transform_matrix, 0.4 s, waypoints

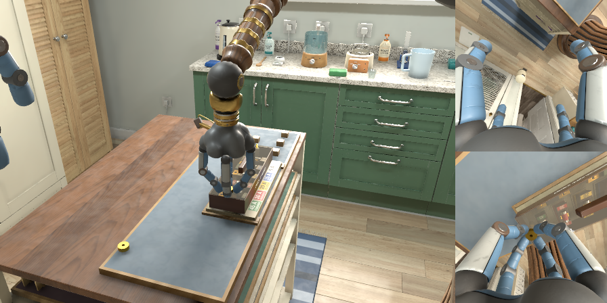R 523 -41 104, 0 0 -100, -90 -44 0, 22, tips 0 -21 179, 21 0 180, 1 21 180, -21 0 179. L 522 554 510, 0 0 -100, 0 -100 0, 195, tips 0 110 179, 110 0 179, 0 -110 179, -110 0 179. Base. Camera 91 719 664, 44 -77 -46, -87 -48 -2
right matrix: 0.438 -0.899 -0.004 0.523 -0.899 -0.438 0.003 -0.041 -0.005 0.002 -1.000 0.104; gripper: 0.022; thumb: 0.000 -0.021 0.179; index: 0.021 0.000 0.180; middle: 0.001 0.021 0.180; ring: -0.021 0.000 0.179
left matrix: 1.000 0.000 -0.002 0.522 0.000 -1.000 0.000 0.554 -0.002 0.000 -1.000 0.510; gripper: 0.195; thumb: 0.000 0.110 0.179; index: 0.110 0.000 0.179; middle: 0.000 -0.110 0.179; ring: -0.110 0.000 0.179
base: 0.000 0.000 0.000

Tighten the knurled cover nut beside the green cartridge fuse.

right matrix: -0.329 -0.944 -0.001 0.523 -0.944 0.329 0.001 -0.041 -0.001 0.001 -1.000 0.104; gripper: 0.005; thumb: 0.000 -0.013 0.175; index: 0.007 0.000 0.173; middle: -0.001 0.008 0.172; ring: -0.009 0.000 0.173
